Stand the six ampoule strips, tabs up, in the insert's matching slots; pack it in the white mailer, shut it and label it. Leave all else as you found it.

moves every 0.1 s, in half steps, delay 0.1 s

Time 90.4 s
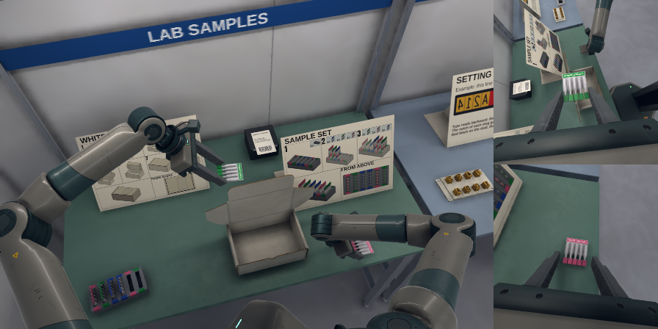C554 R585819386556582512520500402071e619728351 L474719399557582507512500401056e375678336

R504514499500500500500
R501506497
hold
hold
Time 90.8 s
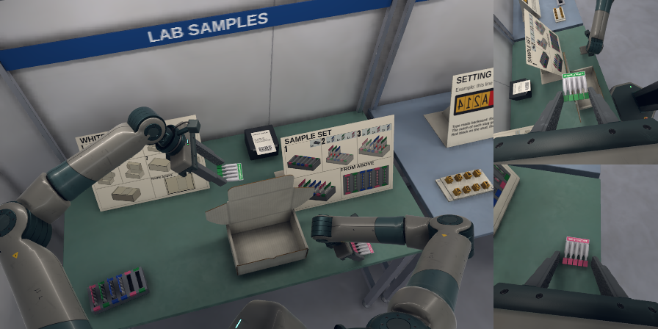C554 R585821386556582512520500402071e619728351 L474719399557582507512500401056e375678336

R499498498500500500494
hold
hold
R499498498500500500494
hold
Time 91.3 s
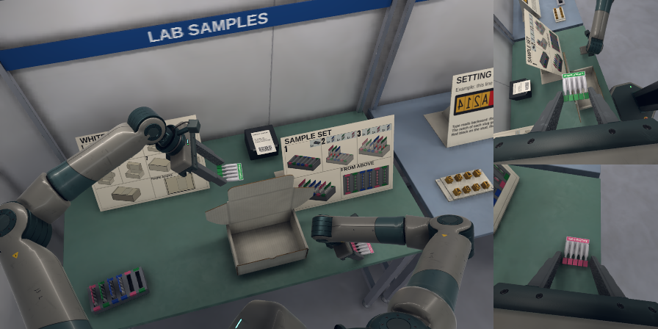C554 R585821386556582511520500402058e619728351 L474719399557582507512500401056e375678336

R499496498500500500494
hold
R499496498500500500494
hold
